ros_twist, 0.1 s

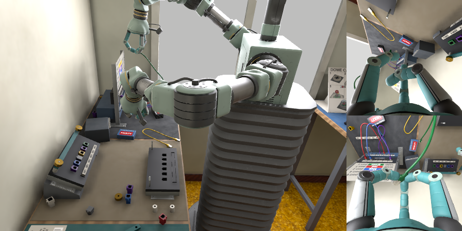R 573 -49 416, 16 0 -99, 31 95 5, 8, tips 0 -19 132, 8 5 132, -7 4 132. L 512 196 233, 21 -54 -82, 43 80 -42, 31, tips 0 -29 102, 18 -10 146, -18 -11 147. Base. Camera 245 997 697, 12 -87 -48, -99 -16 5

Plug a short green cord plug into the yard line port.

right_twist: {linear: {x: -0.003, y: 0.003, z: 0.001}, angular: {x: 0.00, y: 0.00, z: 0.00}}
right_gripper: {position: 0.000}
right_thumb: {thumb_x: 0.000, thumb_y: 0.000, thumb_z: 0.000}
right_index: {index_x: 0.000, index_y: 0.000, index_z: 0.000}
right_middle: {middle_x: 0.000, middle_y: 0.000, middle_z: 0.000}
left_twist: {linear: {x: -0.003, y: 0.002, z: 0.001}, angular: {x: 0.00, y: 0.00, z: 0.00}}
left_gripper: {position: 0.031}
left_thumb: {thumb_x: 0.000, thumb_y: 0.000, thumb_z: 0.000}
left_index: {index_x: 0.000, index_y: 0.000, index_z: 0.000}
left_middle: {middle_x: 0.000, middle_y: 0.000, middle_z: 0.000}
cmd_vel: {linear: {x: -0.002, y: 0.000}, angular: {z: -0.47}}
